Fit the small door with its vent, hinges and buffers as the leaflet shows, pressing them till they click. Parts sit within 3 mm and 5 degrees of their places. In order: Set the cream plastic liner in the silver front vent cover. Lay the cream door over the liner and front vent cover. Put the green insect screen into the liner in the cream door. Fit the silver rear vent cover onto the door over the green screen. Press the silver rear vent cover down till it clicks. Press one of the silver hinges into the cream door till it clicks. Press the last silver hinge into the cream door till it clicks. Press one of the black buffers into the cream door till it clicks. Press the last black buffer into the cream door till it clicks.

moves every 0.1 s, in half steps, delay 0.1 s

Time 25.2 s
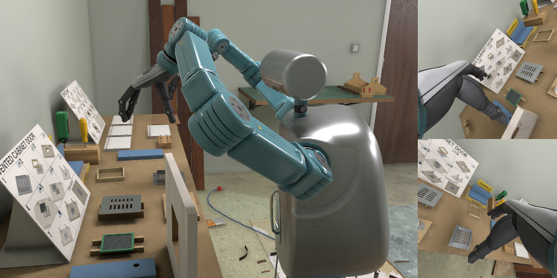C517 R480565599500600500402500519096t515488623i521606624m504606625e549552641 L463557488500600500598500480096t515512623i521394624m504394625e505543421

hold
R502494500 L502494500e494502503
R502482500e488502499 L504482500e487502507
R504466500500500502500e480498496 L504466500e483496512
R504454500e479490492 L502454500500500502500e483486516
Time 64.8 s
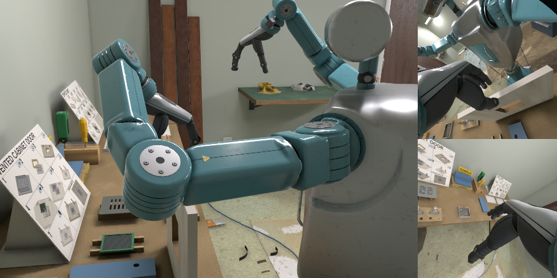C517 R533536578500600500420500560096t515488623i521606624m504606625e602537583 L483566443502600497407501462037t515479624i521427625m504427625e481554383

hold
L500502504500502500500
L501506508500504500500
L501514514502510502500
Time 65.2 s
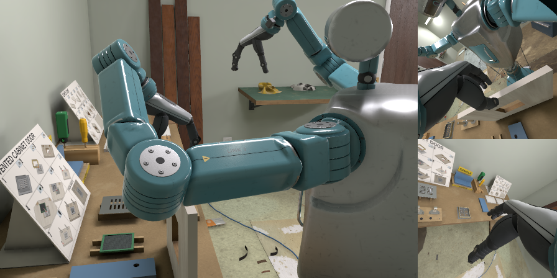C517 R533536578500600500420500560096t515488623i521606624m504606625e602537583 L483567443502600498407501463037t515479624i521427625m504427625e481554383

L502522520502514502500
L504524524502516502500
L504524522504516502500
L503520516504512502500
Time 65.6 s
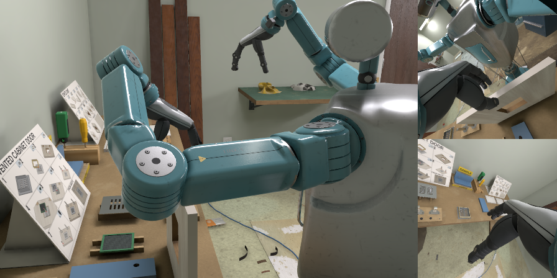C517 R533536578500600500420500560096t515488623i521606624m504606625e602537583 L483570447501600499404500471037t515479624i521427625m504427625e479556387

L501514510502508500500
L501506506500504500500
hold
hold
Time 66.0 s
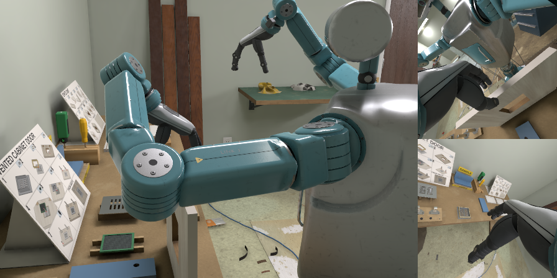C517 R533536578500600500420500560096t515488623i521606624m504606625e602537583 L483574449500600500403500478037t515479624i521427625m504427625e478557389

hold
L500508500
L500518500
L500530500
L500538500
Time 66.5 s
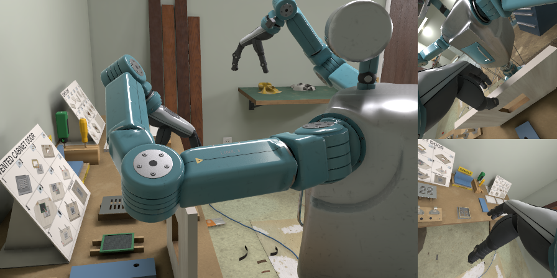C517 R533536578500600500420500560096t515488623i521606624m504606625e602537583 L484575450500600500403500477037t515479624i521427625m504427625e478558388

L500540500
L500538500
L500528500
L500518500
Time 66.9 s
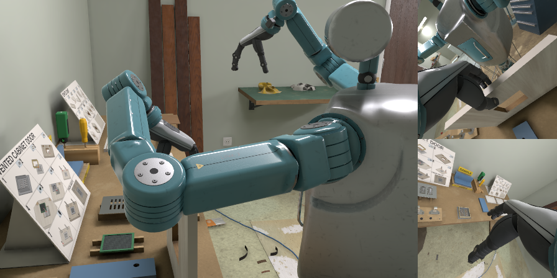C517 R533536578500600500420500560096t515488623i521606624m504606625e602537583 L484583450500600500403500477037t515479624i521427625m504427625e480561386

L500510500
hold
hold
hold
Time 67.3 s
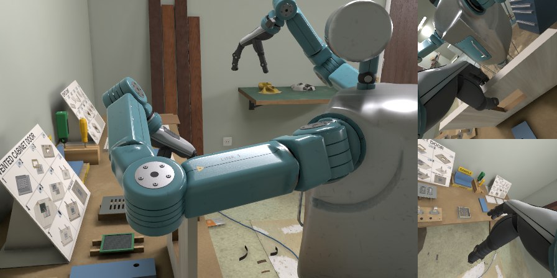C517 R533536578500600500420500560096t515488623i521606624m504606625e602537583 L484586450500600500403500478037t515479624i521427625m504427625e480562386

Lt500495500i500504500m500505500
hold
Lt500495500i500505500m500505500
Lt500496500i500504500m500505500
Lt500496500i500504500m500505500
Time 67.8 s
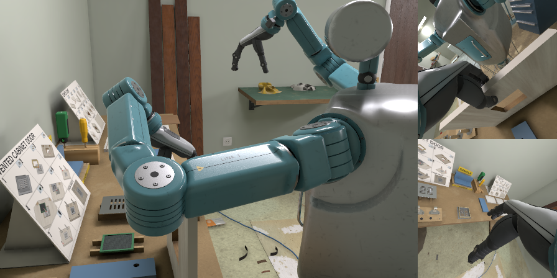C517 R533536578500600500420500560096t515488623i521606624m504606625e602537583 L484586450500600500403500477026t515474624i521432625m504433625e480562386

Lt500496500i500505500m500505500
Lt500496500i500505500m500505500
Lt500496500i500505500m500505500
Lt500496500i500505500m500499500
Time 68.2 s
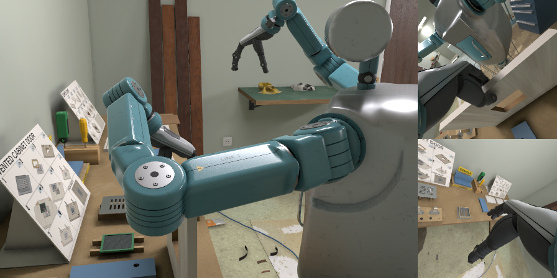C517 R533536578500600500420500560096t515488623i521606624m504606625e602537583 L484586450500600500403500477016t516470624i521438625m504438625e480562386

Lt500501500i500505500
Lt501489497i499506498m500505498
Lt502477491i499514494m500510496
Lt503467485i499519491m500512495
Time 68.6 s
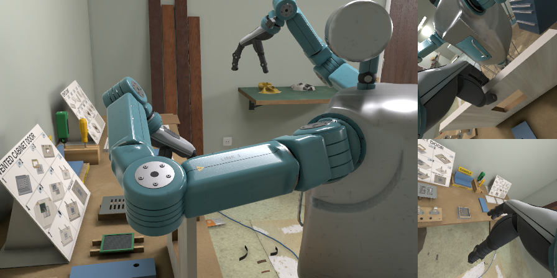C517 R533536578500600500420500560096t515488623i521606624m504606625e602537583 L484586450500600500403500477014t516469624i521440626m504440625e480562386

Lt503469486
hold
hold
hold
Lt505470487i498520491
Li498516493
hold
Lt504470487
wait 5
L500496500
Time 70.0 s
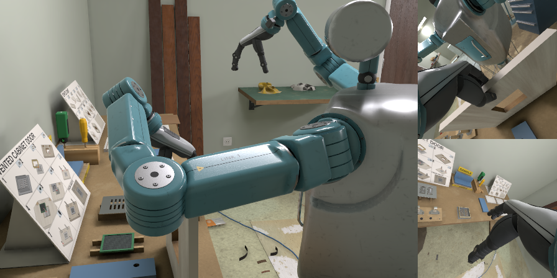C517 R533536578500600500420500560096t515488623i521606624m504606625e602537583 L484586450500600500403500478012t516467624i521440625m503440625e480562386

L500490500
L502482500
L506470499
L514462501
L526452502
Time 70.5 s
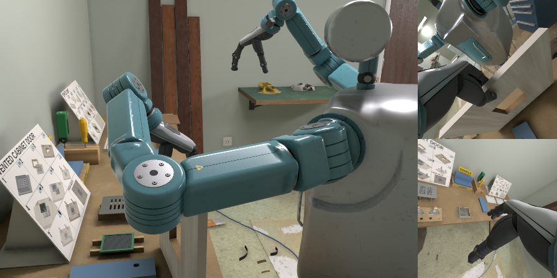C517 R533536578500600500420500560096t515488623i521606624m504606625e602537583 L484582449500600500403500477011t517466624i520439625m503440625e480561386

L542452502
L554458503500502500500e500480496
L558466503
L554474501
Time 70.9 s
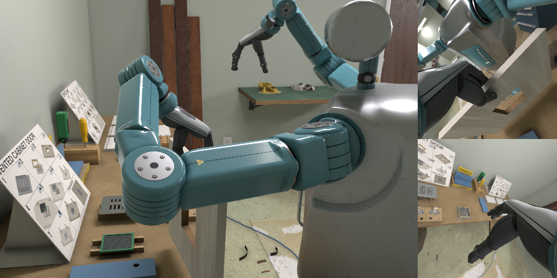C517 R533536578500600500420500560096t515488623i521606624m504606625e602537583 L493574450499600500402499478011t518466624i520439625m503440625e479558387

L540484502
L526490502
hold
L504494500
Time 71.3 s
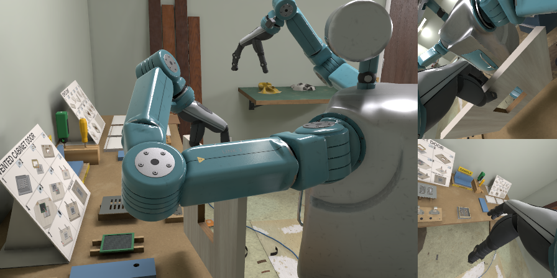C517 R533536578500600500420500560096t515488623i521606624m504606625e602537583 L501572450500600500402500478011t518466624i520439625m503440625e479556387

hold
hold
B501499501
B501495503
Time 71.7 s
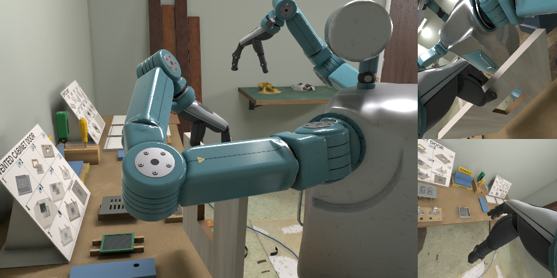C517 R533536578500600500420500560096t515488623i521606624m504606625e602537583 L501572450500600500402500478011t518466624i520439625m503440625e479556387

B503489506
B504483509
B506478513
B507473516
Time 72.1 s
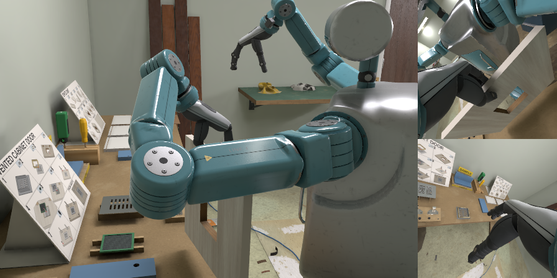C517 R533536581500600500419500558096t515488623i521606624m504606625e602537587 L503572453500600500403500476011t518466624i520439625m503440625e482556389

B509467519
B510462522
B511458524
B513454527
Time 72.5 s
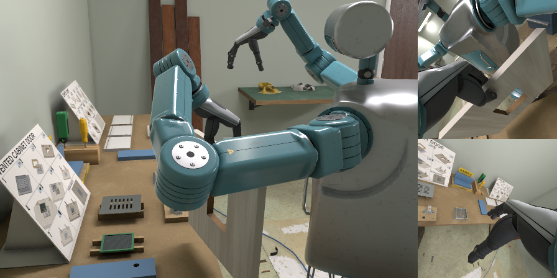C517 R531536590500600500416500554096t515488623i521606624m504606625e599537600 L508572461500600500404500471011t518466624i520439625m503440625e491556396

B514450529
B515446532
B516442534
B517439535
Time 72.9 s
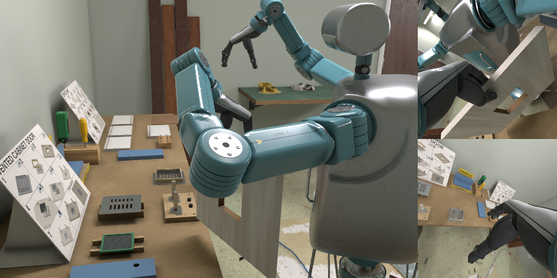C517 R526536607500600500411500545096t515488623i521606624m504606625e594537621 L517572476500600500408500461011t518466624i520439625m503440625e504556408

B518437537
B519435538
B520433540
B520431540
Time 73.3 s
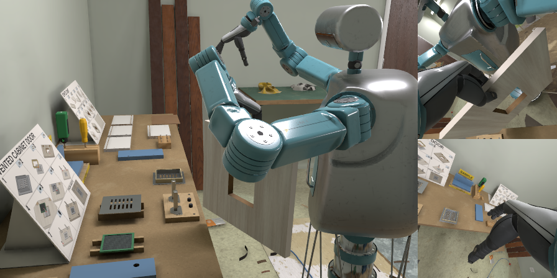C517 R519536625500600500406500535096t515488623i521606624m504606625e585537647 L524572494500600500413500451011t518466624i520439625m503440625e520556425

B520430541
B520430541
B521430541
B521430541
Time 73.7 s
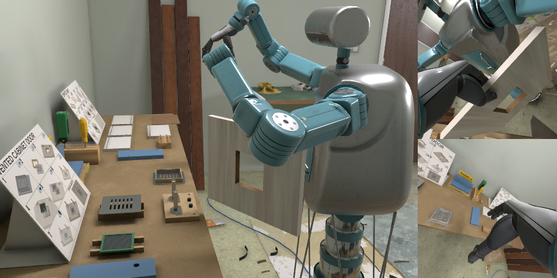C517 R509536644500600500403500522096t515488623i521606624m504606625e572537674 L531572515500600500420500441011t518466624i520439625m503440625e535556445

B520431541
B519432540
B519433539
B518436538
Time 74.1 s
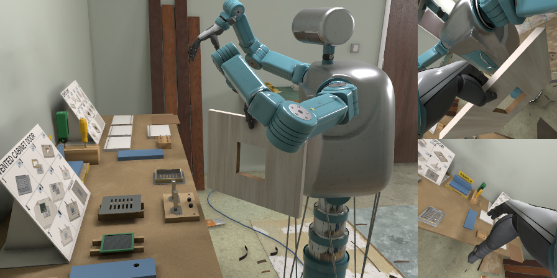C517 R496536662500600500401500510096t515488623i521606624m504606625e555537699 L534572536500600500428500431011t518466624i520439625m503440625e547556467

B518438536
B517441534
B516444533
B514448531
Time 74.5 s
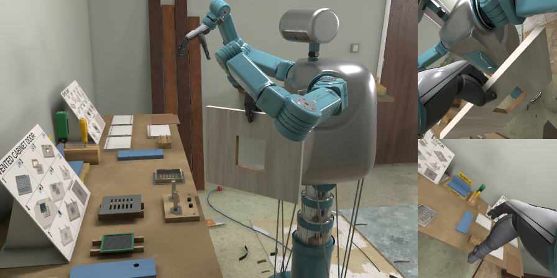C517 R483536676500600500400500499096t515488623i521606624m504606625e537537719 L534572555500600500435500424011t518466624i520439625m503440625e555556489

B513452528
B512457525
B511461523
B509465520
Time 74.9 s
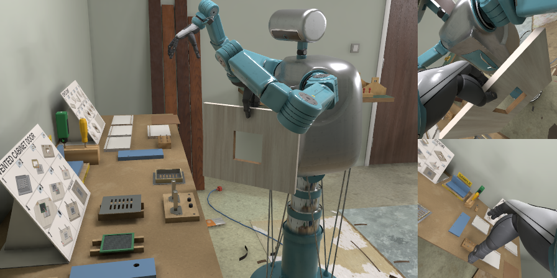C517 R472536685500600500400500491096t515488623i521606624m504606625e522537734 L534572569500600500442500418011t518466624i520439625m503440625e560556506

B508470517
B506476514
B505481511
B503487508
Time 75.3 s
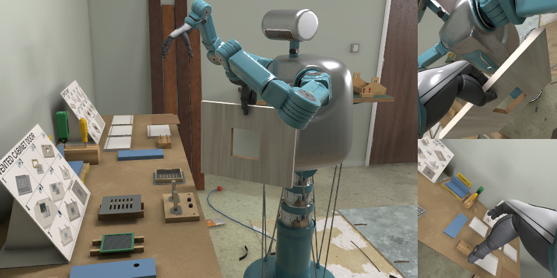C517 R466536691500600500401500486096t515488623i521606624m504606625e512537742 L533572578500600500446500416011t518466624i520439625m503440625e562556516

B502492505
hold
hold
L492494503500494500500
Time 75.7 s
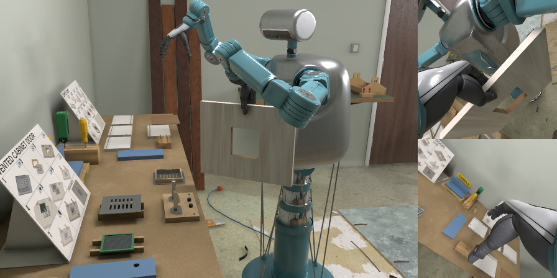C517 R464536692500600500401500485096t515488623i521606624m504606625e509537745 L532572580500600500447500415011t518466624i520439625m503440625e563556520

L478494506500486500500
L457494514500474500500
L437496518500462500500
L418496523500450500500
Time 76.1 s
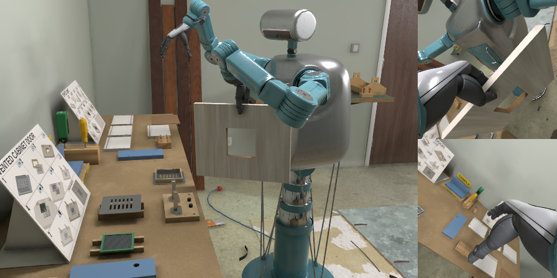C517 R464536692500600500401500485096t515488623i521606624m504606625e509537745 L526572581500600500459500409011t518466624i520439625m503440625e561556520

L406494526500442502500
L398494527500438502500
L396494529500436502500e464488521
L396494529500436502500e466486521
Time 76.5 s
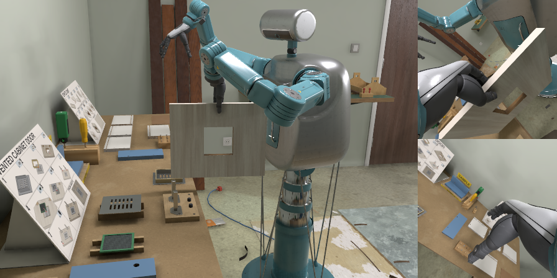C517 R464536692500600500401500485096t515488623i521606624m504606625e509537745 L506572586501600500500500400011t518466624i520439625m503440625e554556524

L396492529500436502500e460486528
L396494529500436502500e460486530
L396494529500436502500e459484534
L396494529498436502500e455482540
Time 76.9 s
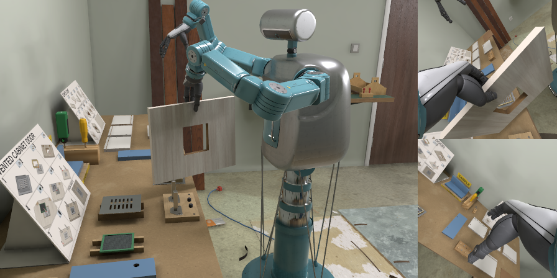C517 R464536692500600500401500485096t515488623i521606624m504606625e509537745 L484573592501600500544500410011t518466624i520439625m503440625e545554530

L394494530498436502500e454480546
L394494530500436504500e452478552
L396496529500436504500e451478561
L396496529500436504500e446476573
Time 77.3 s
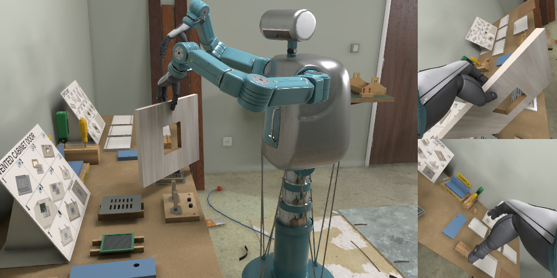C517 R464536692500600500401500485096t515488623i521606624m504606625e509537745 L462573598501600500580499439011t518466624i520439625m503440625e535550540

L396498529498434502500e451476583
L400504529498436502500e454478592
L406510526500438504500e457484600
L422518521500444504500e466492595
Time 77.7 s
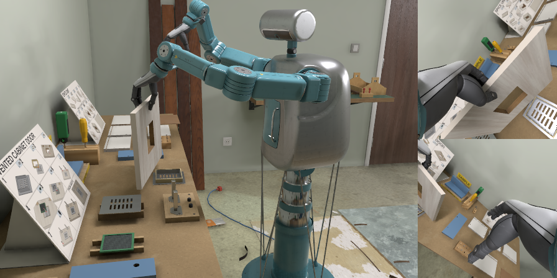C517 R464536692500600500401500485096t515488623i521606624m504606625e509537745 L441576604501600500598499481011t518466624i520439625m503440625e524546557

L441522515498454502500e476496587
L465518511498468502500e487500559
L482512506498480502500e495502535
L494502503500490502500e499502514
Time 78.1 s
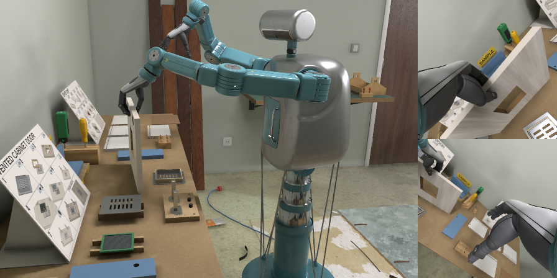C517 R464536692500600500401500485096t515488623i521606624m504606625e509537745 L430581607501600500599499510011t519466624i520438625m503441625e518545574

hold
hold
hold
hold
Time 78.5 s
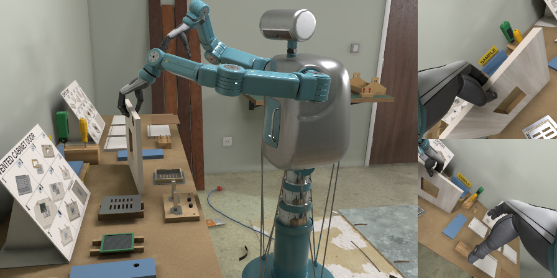C517 R464536692500600500401500485096t515488623i521606624m504606625e509537745 L429582607500600500599500513011t519466624i520438625m503441625e518546576

hold
hold
hold
L502492500
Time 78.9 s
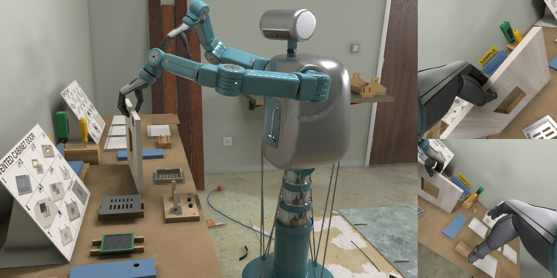C517 R464536692500600500401500485096t515488623i521606624m504606625e509537745 L429582607500600500599500513011t519466624i520438625m503441625e518546576

hold
hold
hold
L502496502500504500500
L502500502500508500500
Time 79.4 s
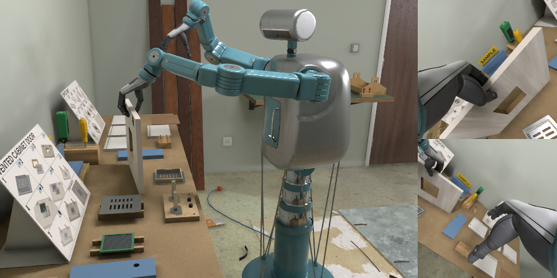C517 R464536692500600500401500485096t515488623i521606624m504606625e509537745 L429582607500600500599500513011t519466624i520438625m503441625e518546576

L504506502500514502500
L508510503498518504500
L522510504497520510500
L539508505497518516500
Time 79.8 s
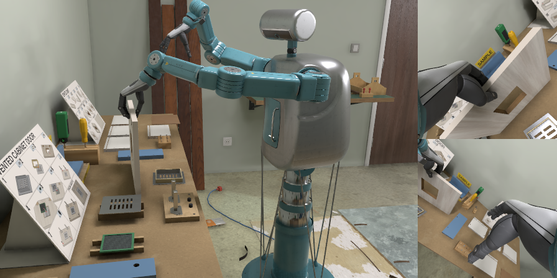C517 R464536692500600500401500485096t515488623i521606624m504606625e509537745 L430584607499600500600501504011t519466624i520438625m503441625e518548573

L559508505496510524500e530516411
L573508508497504530500e536516412
L583514511497502532500e537520422
L583522511495502535500e536528435
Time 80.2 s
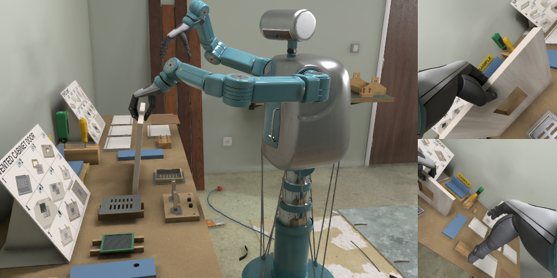C517 R464536692500600500401500485096t515488623i521606624m504606625e509537745 L440586608482598497598518496011t519466624i520438625m503441625e524552556

L579528511495500535500e530534453
L577534509495500535500e527542463
L573540510495500535500e524550474
L569546508495500535500e520556482
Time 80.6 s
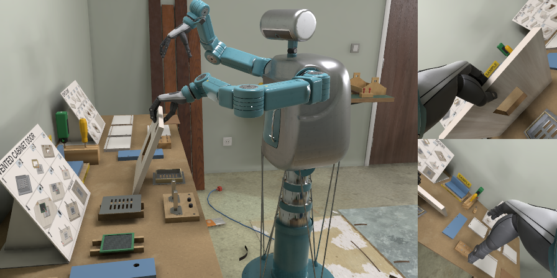C517 R464536692500600500401500485096t515488623i521606624m504606625e509537745 L456590610457590494590543494011t519466624i520438625m503441625e531558545

L565552508495500535500e517560492
L563558508495500535500e518566498
L557562507495500535500e518570504
L553566505495498535500e517572511
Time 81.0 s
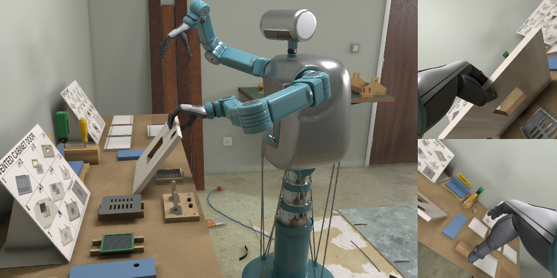C517 R464536692500600500401500485096t515488623i521606624m504606625e509537745 L470599612435575492576565492011t519466624i520439625m503441624e535570542

L551568505495498537500e518572518
L549570508495500537500e520570522
L545572506495500537500e520568526
L539572505495500537500e519566532
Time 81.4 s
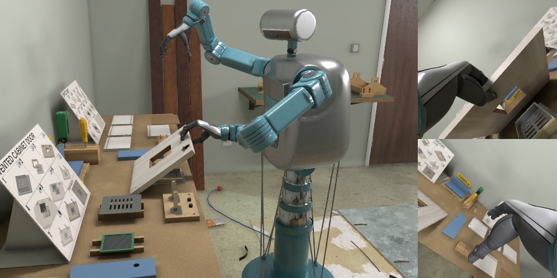C517 R464536692500600500401500485096t515488623i521606624m504606625e509537745 L480612613418556490557582490011t519466624i520439625m503441624e539585545

L531564505497500532500e525564530
L524556504497500528500e532560525
L516540503498500520500e530546517
L510524503499500512500e521530512
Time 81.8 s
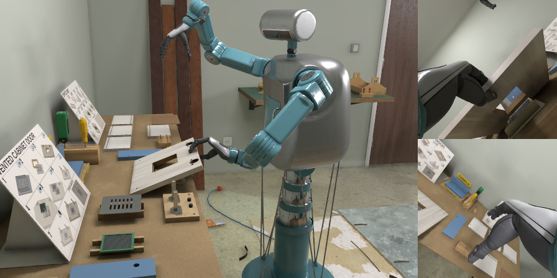C517 R464536692500600500401500485096t515488623i521606624m504606625e509537745 L486625614407534488536593487011t519466624i520439625m503441624e544599551

L504510502
hold
hold
L500500500500500500500
L502502500498500502500
